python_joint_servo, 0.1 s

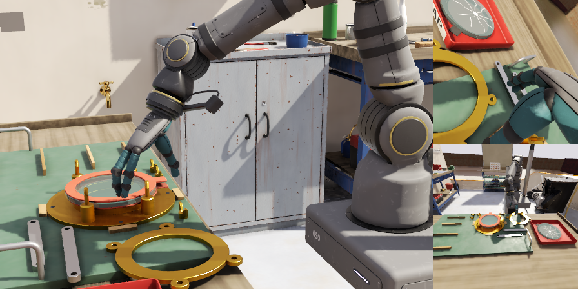R joints 9 8 -13 115 39 40 -72, 466 -87 123, -6 -5 -100, 91 40 -8, 81, tips 13 -13 101, 17 92 103, 3 92 104. Torso joints 530. Base. Camera 645 873 476, -28 -92 -29, -95 30 -1
arm.servo_j([0.160, 0.132, -0.233, 2.000, 0.677, 0.694, -1.265])
arm.gripper.move(0.081)
arm.move_thumb(0.013, -0.013, 0.101)
arm.move_index(0.017, 0.092, 0.103)
arm.move_middle(0.003, 0.092, 0.104)
torso.move(0.530)
base.move(0.000, 0.000, 0.000)

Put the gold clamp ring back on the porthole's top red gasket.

arm.servo_j([0.177, 0.159, -0.206, 1.961, 0.695, 0.821, -1.454])
arm.move_index(0.018, 0.093, 0.102)
